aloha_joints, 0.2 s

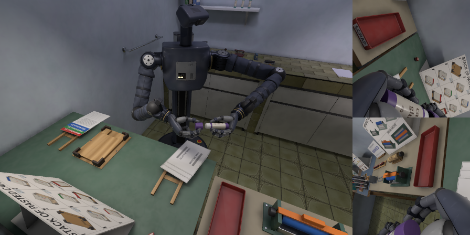R joints 28 16 -19 111 58 -62 92, 550 8 1019, 0 100 0, 87 0 -50, 24, tips 15 26 124, 23 66 125, 6 65 125, -10 43 56, -22 42 51. L joints 80 61 -98 113 121 -1 75, 546 78 1017, 4 -100 7, -87 0 50, 22, tips 15 -30 124, 23 -66 125, 7 -67 125, -10 -40 61, -21 -40 55. Torso joints 647. Base. Camera 1109 -126 1506, -79 5 -61, 6 100 1
[1.405, 1.058, -1.709, 1.974, 2.117, -0.023, 1.305, 0.23, 0.015, -0.030, 0.124, 0.023, -0.066, 0.125, 0.007, -0.067, 0.125, -0.010, -0.040, 0.061, -0.021, -0.040, 0.055, 0.483, 0.273, -0.339, 1.941, 1.008, -1.091, 1.612, 0.25, 0.015, 0.026, 0.124, 0.023, 0.066, 0.125, 0.006, 0.065, 0.125, -0.010, 0.043, 0.056, -0.022, 0.042, 0.051, 0.647, 0.000, 0.000, 0.000]

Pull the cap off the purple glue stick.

[1.230, 1.109, -1.500, 1.965, 2.131, -0.122, 1.234, 0.07, 0.017, -0.050, 0.117, 0.022, -0.056, 0.122, 0.006, -0.055, 0.121, -0.010, -0.040, 0.058, -0.021, -0.040, 0.053, 0.479, 0.305, -0.308, 1.944, 1.056, -1.099, 1.590, 0.10, 0.016, 0.043, 0.119, 0.023, 0.058, 0.123, 0.006, 0.057, 0.122, -0.011, 0.043, 0.055, -0.022, 0.042, 0.051, 0.647, 0.000, 0.000, 0.000]
